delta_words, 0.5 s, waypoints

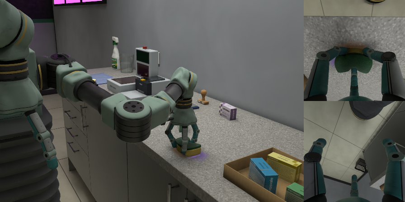R -253 265 509, 0 100 0, 86 0 51, 142, tips 0 -82 147, 71 41 147, -71 41 147. L 111 461 928, 3 100 0, -87 3 49, 48, tips 0 32 146, 27 -13 146, -30 -18 146. Camera 1391, 0 30 95, 100 0 0

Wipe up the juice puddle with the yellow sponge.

R right 1 L right 55 up 19 away 33 tipaway 0 close 15t500496499i493501498m509506498
